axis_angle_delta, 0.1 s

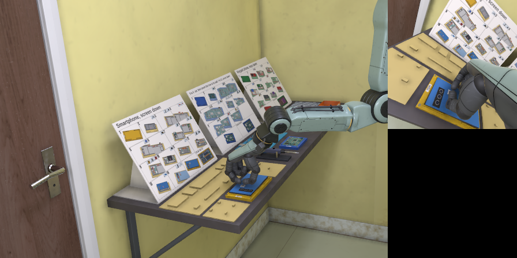R 487 260 25, 0 0 -100, 100 -6 0, 0, tips 22 44 128, 25 68 130, 8 52 88, -13 48 79. Base. Camera -142 1501 649, 52 -80 -29, -85 -52 -9

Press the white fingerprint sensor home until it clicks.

thumb: 0.0 0.1 0.1; index: 0.0 0.1 0.1; middle: 0.0 0.0 0.2; ring: 0.0 0.0 0.0
base: 0.0 0.0 0.0
